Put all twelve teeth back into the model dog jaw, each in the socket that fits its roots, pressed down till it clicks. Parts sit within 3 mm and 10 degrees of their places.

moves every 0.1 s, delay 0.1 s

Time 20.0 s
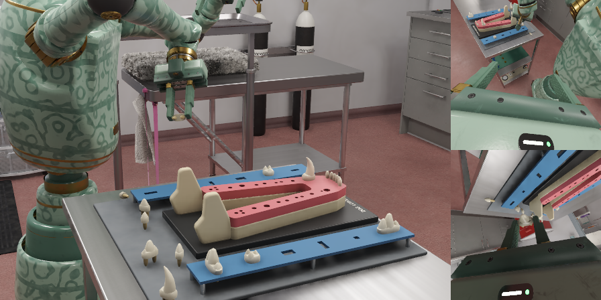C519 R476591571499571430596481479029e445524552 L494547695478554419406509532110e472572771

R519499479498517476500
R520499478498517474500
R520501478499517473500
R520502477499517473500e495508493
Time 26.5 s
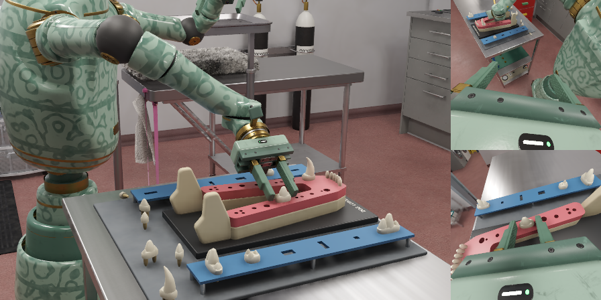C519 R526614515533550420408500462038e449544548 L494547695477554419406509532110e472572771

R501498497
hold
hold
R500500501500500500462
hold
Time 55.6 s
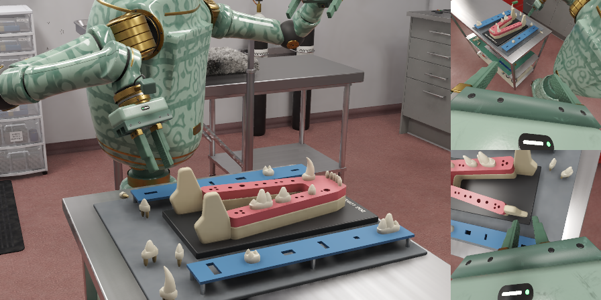C519 R466605527538586466432501426027e382574571 L555547675458554427417509555110e553572755

R486535507500493500500e486499524
R489526505501496500500e490492514
R494513503501498500500e494492506
Re499497501
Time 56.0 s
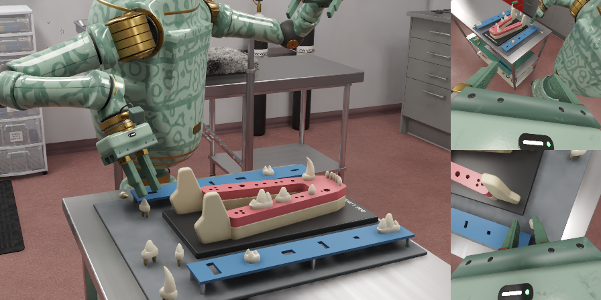C519 R460618530541586470439501421027e376575582 L555547675458554427417509555110e553572755

R500500500
hold
R499500499
R498503496500500501500
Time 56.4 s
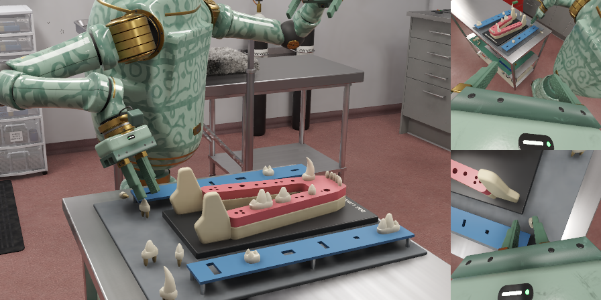C519 R460618530541586470439501420027e375575582 L556547675458554427417509555110e553572755

R497507493e501493495
R498510494499500501500e500492495
R499510497e500494496
R499508499e501494497
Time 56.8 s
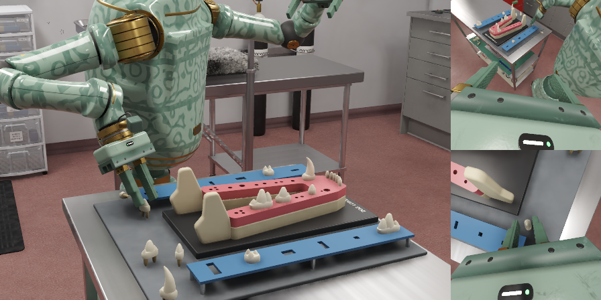C519 R459622528540587470439500420027e376573581 L556547675458554427417509555110e553572755

R499505500e500494498
R499503500e499494499
Re500493498
hold
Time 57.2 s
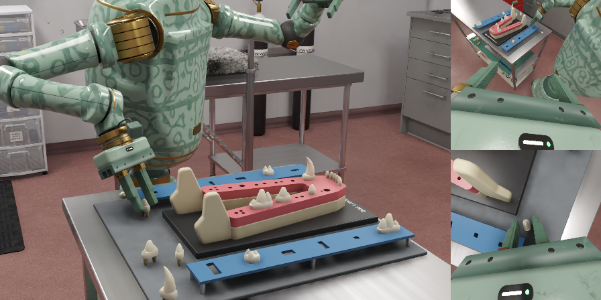C519 R459624527540586469439500421027e375570580 L556547675458554427417509555110e553572755

hold
hold
R500500500500500500473
hold
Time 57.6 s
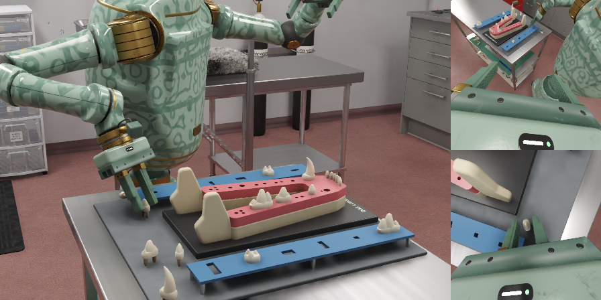C519 R459624527540586469439500420026e375569580 L556547675458554427417509555110e554572755

hold
hold
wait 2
R501489500
R503477500500499500500
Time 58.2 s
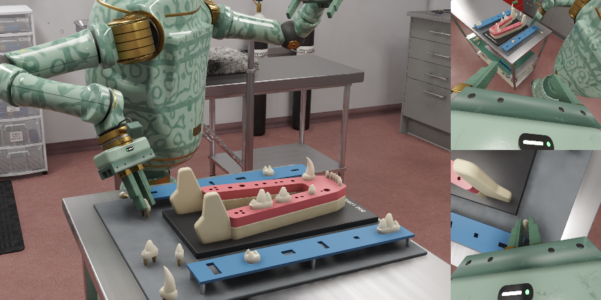C519 R459623527540587469439500421012e375569579 L556547675458554427417509555110e554572755

R509463500500496500500
R514454498500494500500e507485484
R517450497500493501500e509485480
R518451497500492500500e512486479
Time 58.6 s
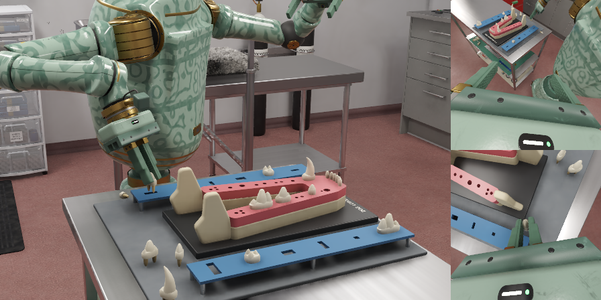C519 R464607527541587472444500417012e377564576 L556547675458554427417509555110e553572755

R522463498500490500500e515489477
R528477497500488500500e519492474
R540489496500484500500e529494466
R551496495499479500500e537495461
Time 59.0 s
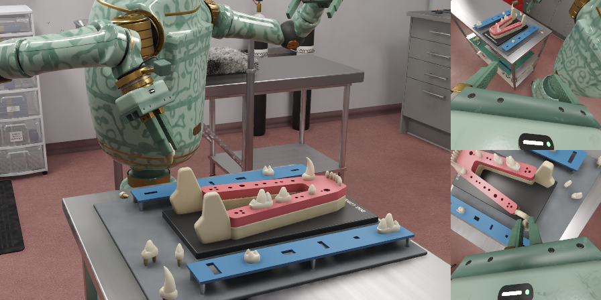C519 R475594526545587479458500409012e383559566 L556547675458554427417509555110e553572755

R559501494499476500500e545495459
R562504494499475500500e552494461
R562507495499475500500e557495465
R562508495499475500500
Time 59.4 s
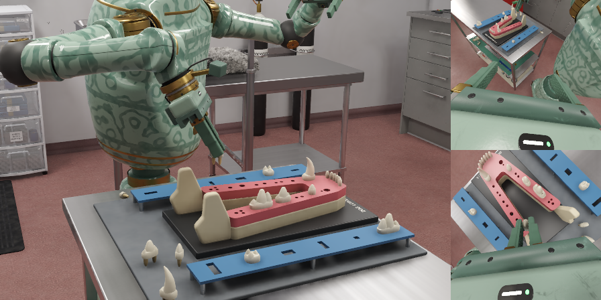C519 R500595524549587496492500400012e401556549 L555547675458554427417509555110e553572755

R559508494499476499500
R556509494499477499500
R547515495499480500500
R536521496499485500500
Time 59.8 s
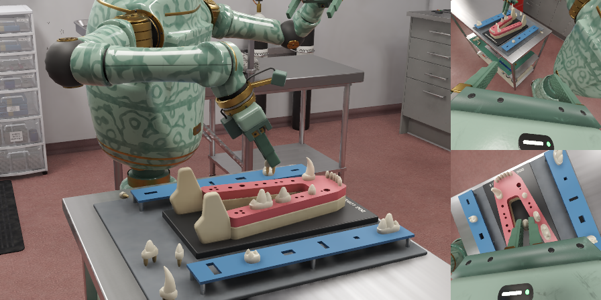C519 R524598521548587513526500403012e427554539 L556547675458554427417509555110e553572755

R525521497499490500500
R515517497499494500500
R506510498
R502504499500499499500
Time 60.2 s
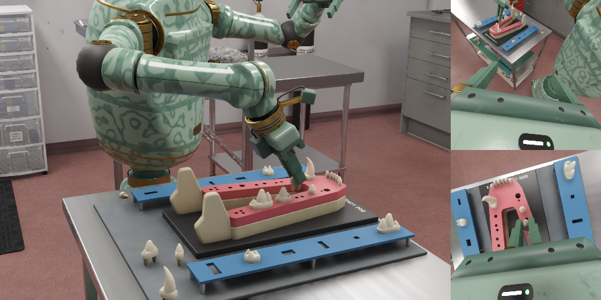C519 R534607520546587519539500408012e441555537 L556547675458554427417509555110e553572755

hold
hold
R499500500
R500501502
R502503503
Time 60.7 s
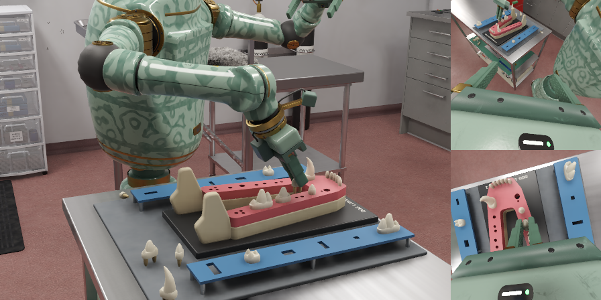C519 R534607520547586519539500408012e442555537 L556547675458554427417509555110e553572755

R503503503
R502504502500499500500
R500505501
R499505500
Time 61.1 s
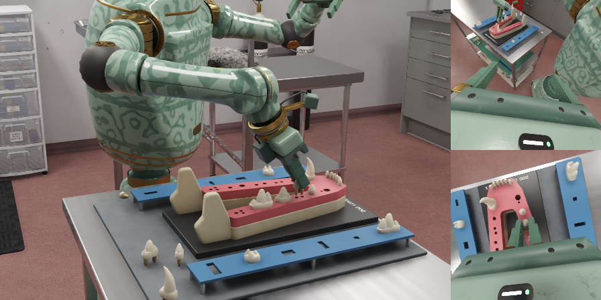C519 R535609521546586520540500408012e443556537 L556547675458554427417509555110e553572755

R499505500
R500505500
R499506500
R499506500
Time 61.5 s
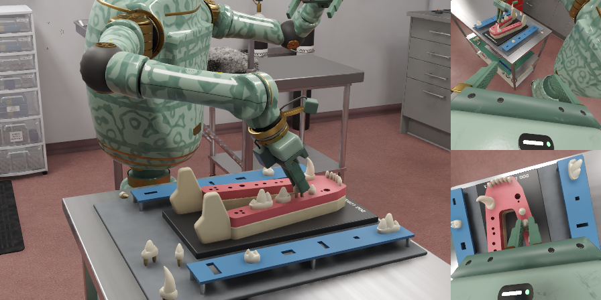C519 R535611521546586520540500408012e443556537 L556547675458554427417509555110e553572755

R499506500
R499506499
R499506499
R499507499
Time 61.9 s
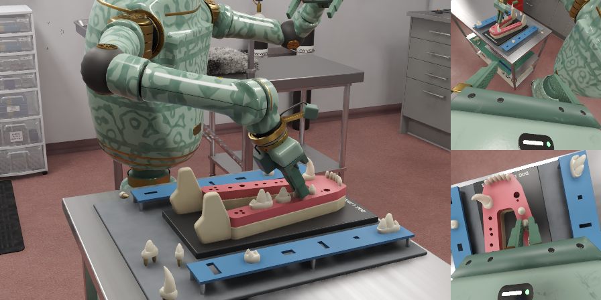C519 R535613521547586520540500408012e443557537 L556547675458554427417509555110e553572755

R499509499
R499512499
R499514499
R499516499
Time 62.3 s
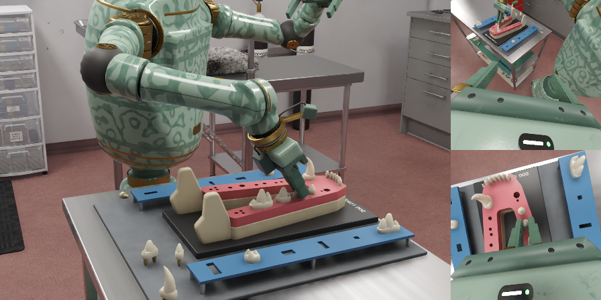C519 R536614521548586520540499408012e443557537 L555547675458554427417509555110e553572755

R499501499500500501500
R499501499500500502500
hold
hold
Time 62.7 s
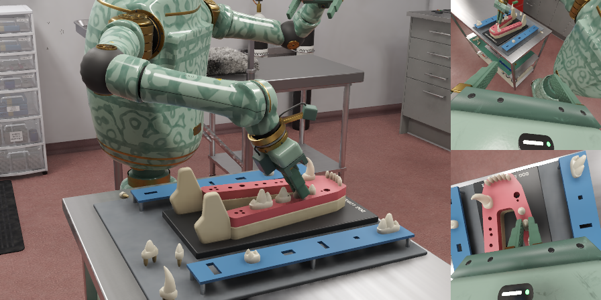C519 R536614521547586520540500408012e443557537 L556547675458554427417508555110e553572755

hold
hold
R498500499500501501500
R498500499500501502510
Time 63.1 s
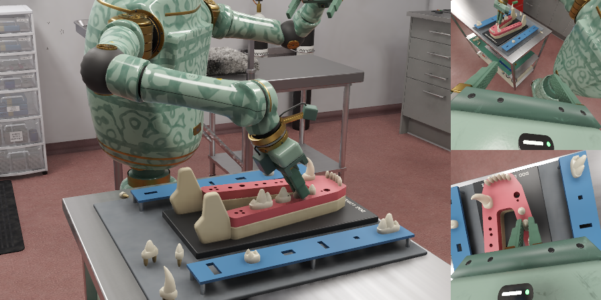C519 R536614521547586520540499408012e443557537 L556547675458554427417509555110e553572755

hold
hold
hold
hold
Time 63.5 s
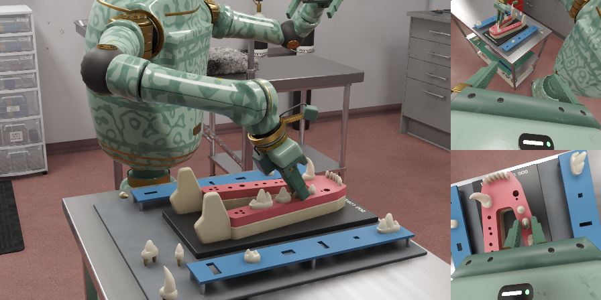C519 R535614521546587520539500408022e443557537 L556547675458554427417509555110e553572755

hold
R500498500
R499490500
R497481498500500499517
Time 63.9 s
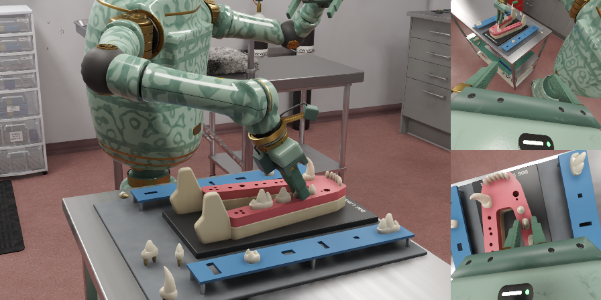C519 R535613521546587520539500408022e443557537 L556547675458554427417509555110e553572755

R488475492500502499500
R477475484500505499500
R465480475501508498500
R456485468501510498500
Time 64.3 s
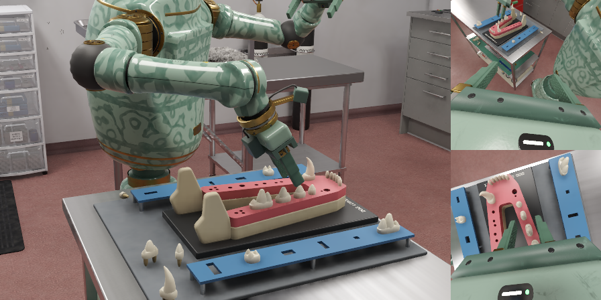C519 R529604516548586517535499406039e438555537 L556547675458554427417509555110e553572755

R451489465501511498500
R451490465501511497500
R450492464501511497500
R450495464501511497500
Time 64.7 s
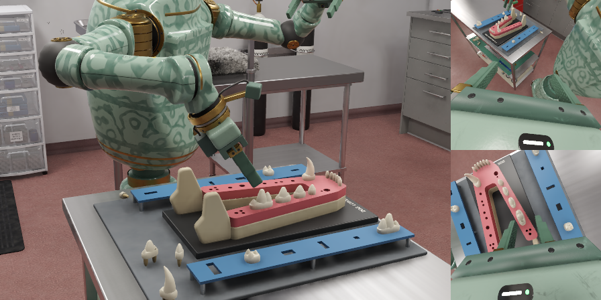C519 R509598502554584510520499402039e423554539 L556547675458554427417509555110e553572755

R452498466501511498500
R456500468501510498500
R466509475500508498500e487505504
R474520481500506499500
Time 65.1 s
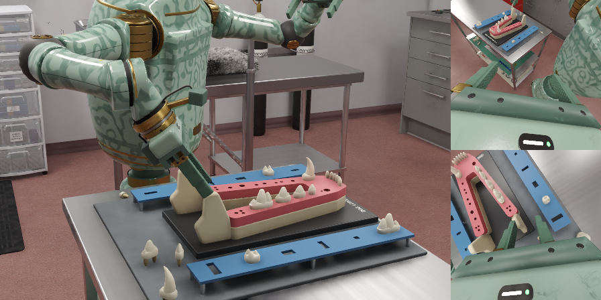C519 R489598488558582503505500400039e413554543 L556547675458554427417509555110e553572755

R481531487500504499500
R484538490500504500500
R488534492
R491524495500502500500
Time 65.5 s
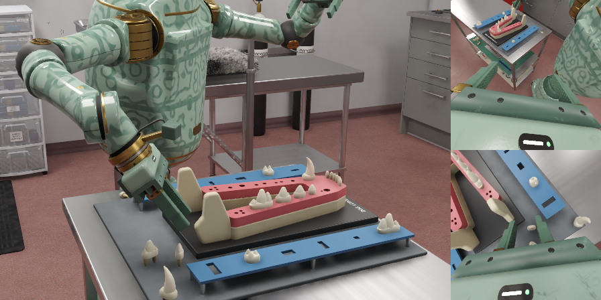C519 R481611483559581499499500400039e411556544 L556547675458554427417509555110e553572755

R495512498
hold
hold
hold
hold
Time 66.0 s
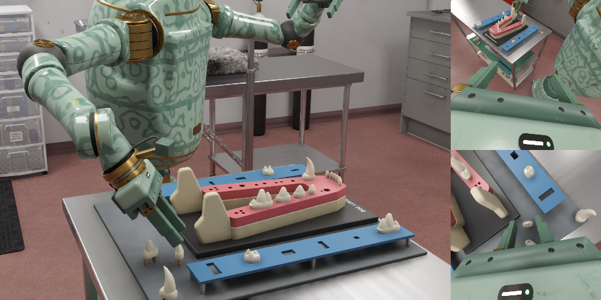C519 R479616482559581498497500400039e412556544 L556547675458554427417509555110e553572755

hold
R501500501
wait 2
R500499500
hold
R500500500
R501504500500502499500
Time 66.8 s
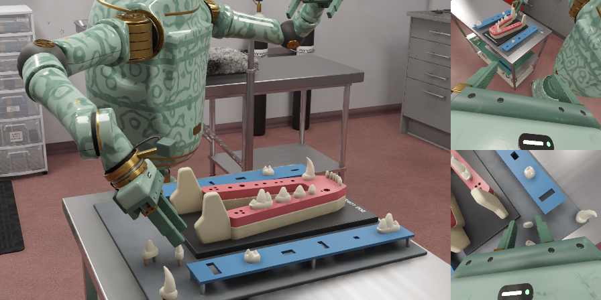C519 R480616482559581499497500400039e412556543 L556547675458554427417509555110e553572755

R502509500500503498500
R501512500500503498500
R501513500
R500510500
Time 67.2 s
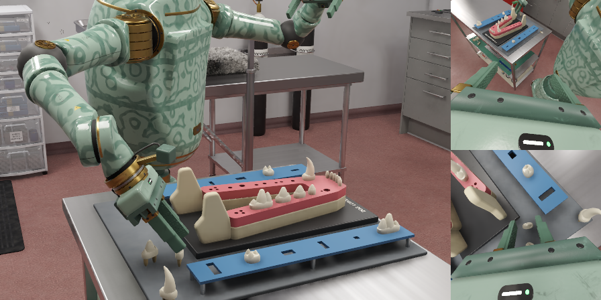C519 R481619482560580497494500400039e412557543 L556547675458554427417509555110e553572755

R499507500
R499503500
hold
R500500500
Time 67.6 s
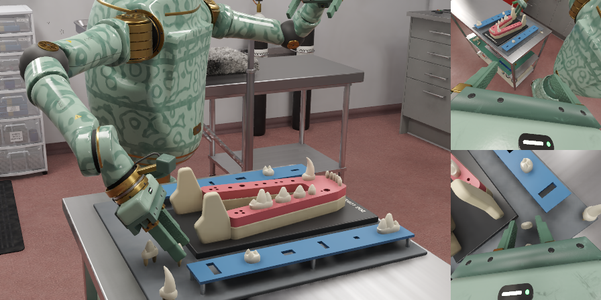C519 R481622481560580496494500400039e413557543 L556547675458554427417509555110e553572755

R500500500499500500461
hold
R499499501500500500500
hold
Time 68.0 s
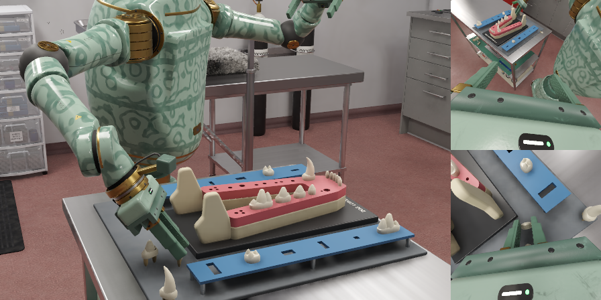C519 R481623481560580496494499400022e413557543 L556547675458554427417509555110e553572755

R500500500
hold
hold
hold
R500489501500501500500
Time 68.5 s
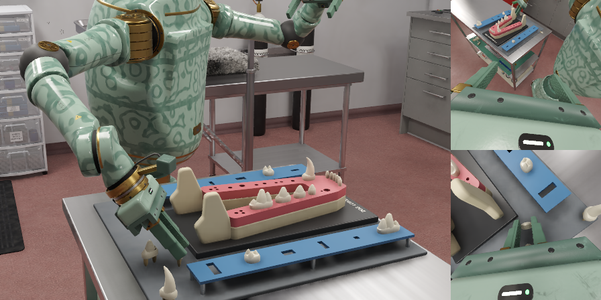C519 R481623481560580496494500400022e413557543 L556547675458554427417509555110e553572755

R502478503500502500500
R505464508500504500500
R509455512500506499500e482495509
R510448514500507499500e483495509
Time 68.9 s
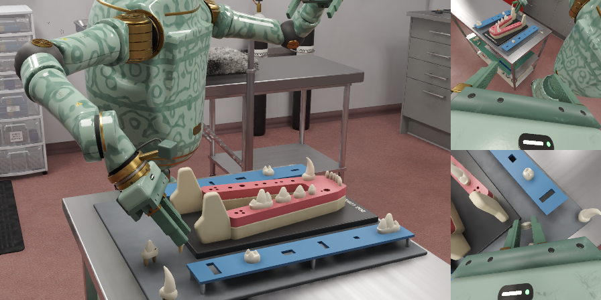C519 R482615483560580494491500400022e410556545 L556547675458554427417509555110e553572755

R511449515500508500500e487496507
R513461517500509500500
R516475520500511499500
R522488528500515499500
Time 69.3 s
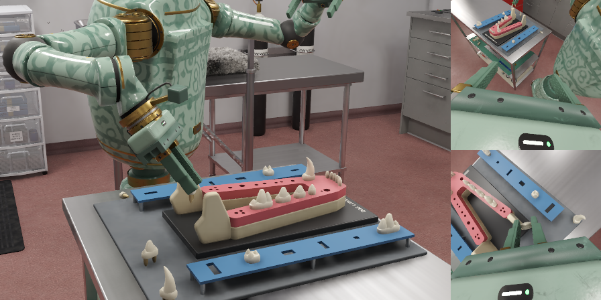C519 R486595489559580487479500402022e404554548 L556547675458554427417509555110e553572755

R528495536500520500500
R533502542501523499500
R535507545501523499500
R535511545501524499500
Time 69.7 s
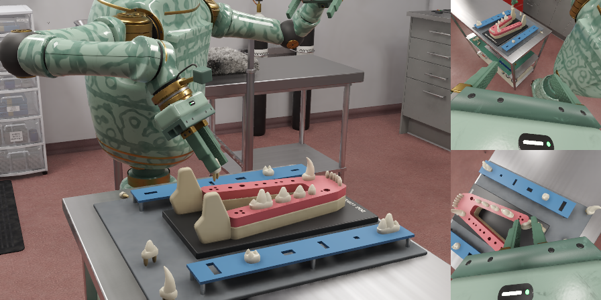C519 R498593503553580472454499411022e403551548 L556547675458554427417509555110e553572755

R534514543500524499500
R533516542500524499500
R532516541500524500500
R525511531500518500500
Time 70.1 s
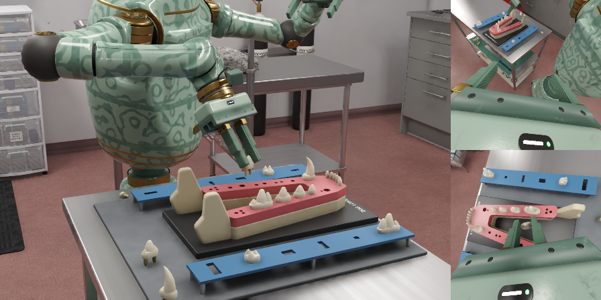C519 R512599521541580456427500432022e418552541 L556547675458554427417509555110e553572755

R516507520500512499500
R510505514500509499500
R510505514500508500500
R511506514500508501500
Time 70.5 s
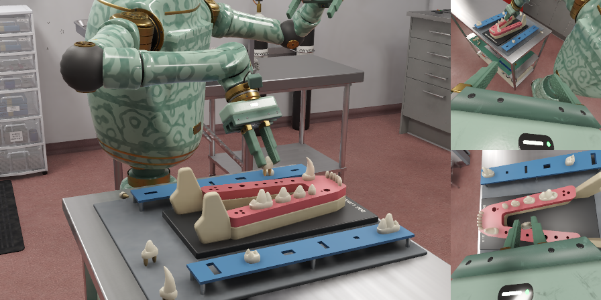C519 R521603531531579448414500449022e435556537 L556547675458554427417509555110e553572755

R511506513500508500500
R509503511499508500500
R505502507
hold
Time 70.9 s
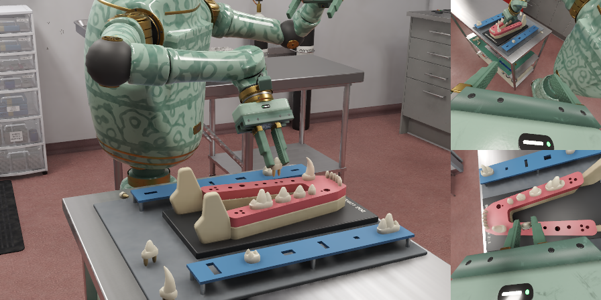C519 R526606537525579444409500459022e447553537 L556547675458554427417509555110e553572755

R499500501501500500500
hold
hold
R500500500
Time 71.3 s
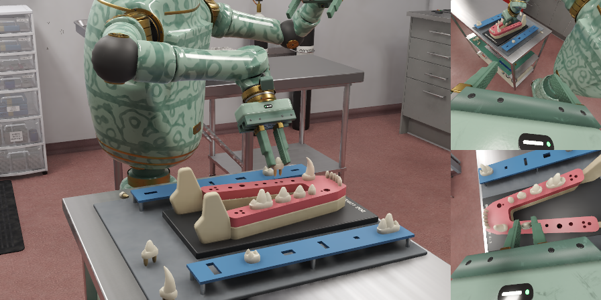C519 R526606538524580445408500460022e449552537 L556547675458554427417509555110e553572755

R501502500
R501504501
R501505501500501500500
R500505500
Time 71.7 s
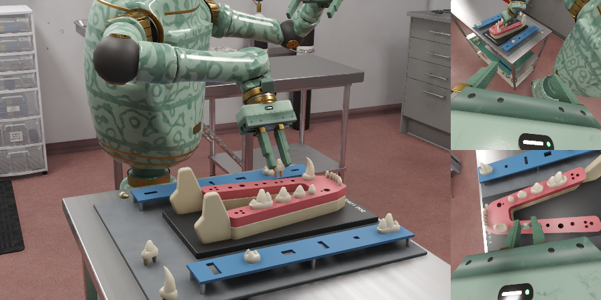C519 R526607538524580445408500460022e449552537 L556547675458554427417509555110e553572755

R499505500
R499506500
R500506500
R500505500
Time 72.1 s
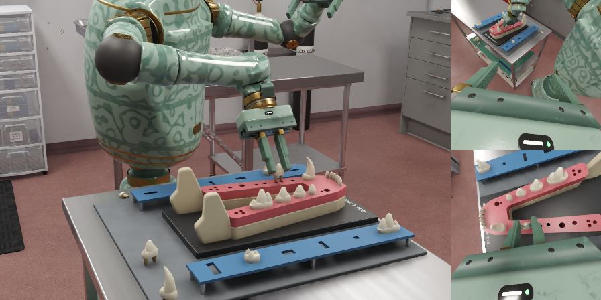C519 R526610538523580444408500461022e450552537 L556547675458554427417509555110e553572755

R499505501
R499505501
R500505500
R499506500
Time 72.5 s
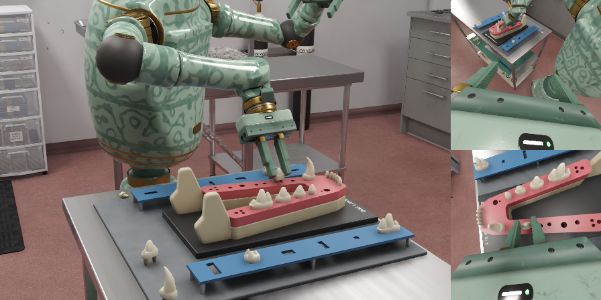C519 R527612538524579444408500461022e451552537 L556547675458554427417509555110e553572755

R499506500
R499505500
R499508500
R499510500
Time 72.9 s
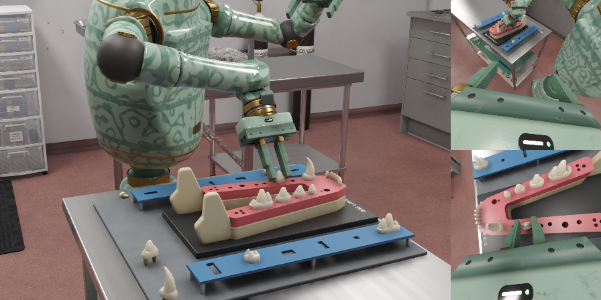C519 R527613538524579444408500461022e451552537 L555547675458554427417509555110e553572755

R499512500
R498514500
R500501499501500501500
R500501500
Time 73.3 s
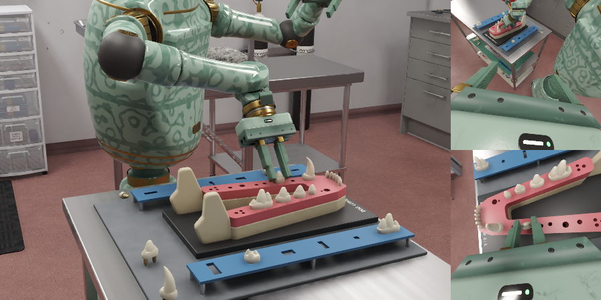C519 R527613538525578442408500461022e452551537 L555547675458554427417509555110e553572755

R500501500
hold
hold
hold
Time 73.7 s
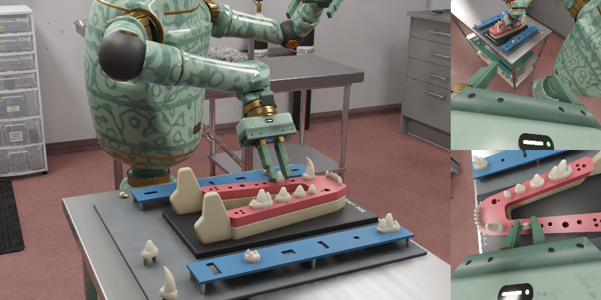C519 R527613538524579443408500461022e452551537 L556547675458554427417509555110e553572755

R499500501501499500500
R499500501501499500510
R499499501501500501509
hold
R500499500
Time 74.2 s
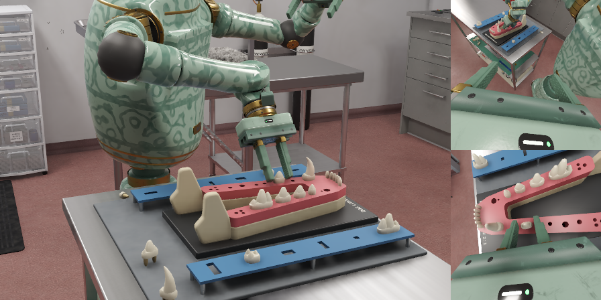C519 R527614538524580444408500461031e451551537 L556547675458554427417509555110e553572755

hold
hold
R499498500
R499491502
R499484505500500500507
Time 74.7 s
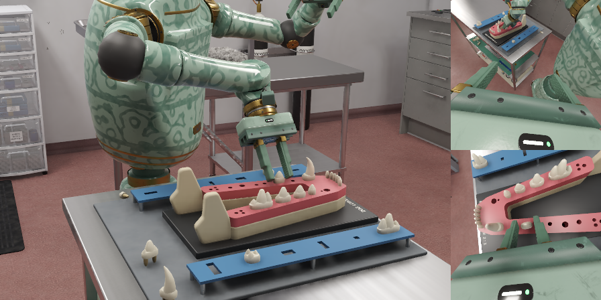C519 R527613538523580444408500461031e451550537 L556547675458554427417509555110e553572755

R497484516
R496490529
R495501542
R495511549501501500500
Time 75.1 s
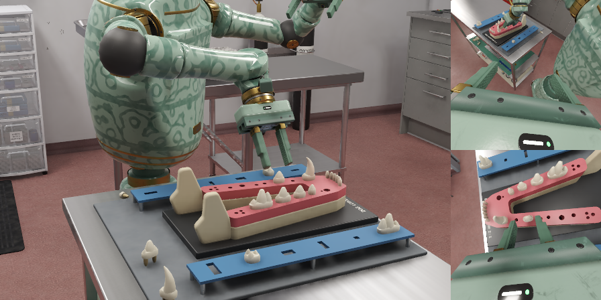C519 R526608545524580445408500461038e453548538 L556547675458554427417509555110e553572755

R494515550
R494515547
R495512536
R496510524
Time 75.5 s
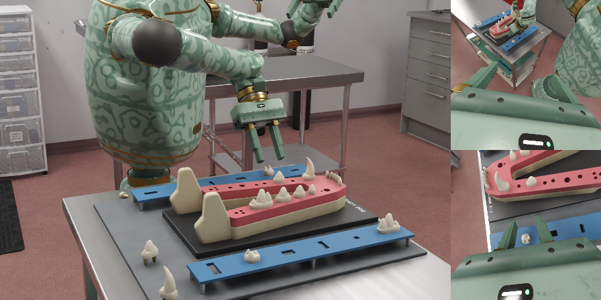C519 R524613565523580445408500461038e469544542 L556547675458554427417509555110e553572755

R498505512
R499502504
hold
hold
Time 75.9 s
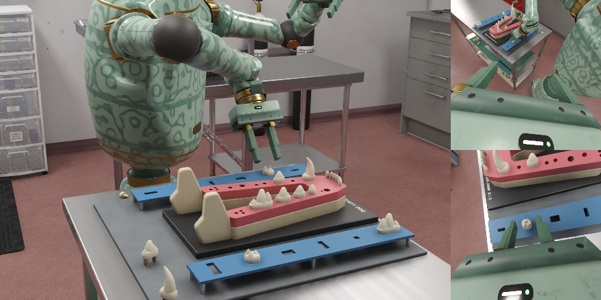C519 R523616572523580445408500461038e476544545 L556547675458554427417509555110e553572755

hold
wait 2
R499499499
hold
hold
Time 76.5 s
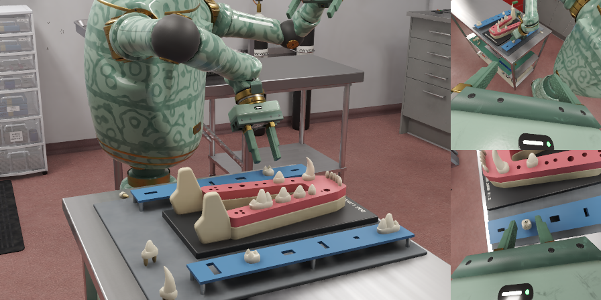C519 R523616571523580445408500461038e476544545 L556547675458554427417509555110e553572755

hold
R502504499500499500497 Le503503498
R504508498
R503511498500499500500
R502510499
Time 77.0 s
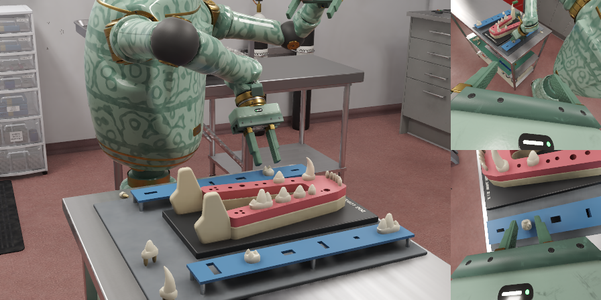C519 R524618571523580445408500461035e476545544 L556547675458554427417508555110e554573754

R499509500
R499506500
R500504500
hold
